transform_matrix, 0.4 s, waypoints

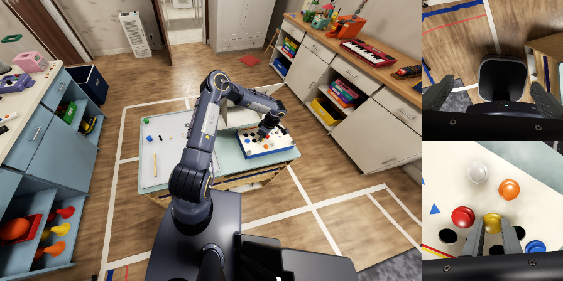R -259 -574 71, 0 0 -100, 58 81 0, 23. L 424 131 377, 0 0 -100, 0 -100 0, 110. Base. Head -83 57. Camera -22 -72 754, 7 -55 -83, -99 -12 0
right matrix: -0.814 0.581 -0.003 -0.259 0.581 0.814 -0.003 -0.574 0.000 -0.004 -1.000 0.071; gripper: 0.023
left matrix: 1.000 0.000 -0.001 0.424 0.000 -1.000 0.001 0.131 -0.001 -0.001 -1.000 0.377; gripper: 0.110
base: 0.000 0.000 0.000
head: -1.451 0.986

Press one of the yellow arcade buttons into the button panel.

right matrix: -0.814 0.581 0.004 -0.258 0.581 0.814 -0.001 -0.573 -0.004 0.001 -1.000 0.072; gripper: 0.038
left matrix: 1.000 0.000 -0.002 0.424 0.000 -1.000 0.001 0.131 -0.002 -0.001 -1.000 0.377
head: -1.449 0.986
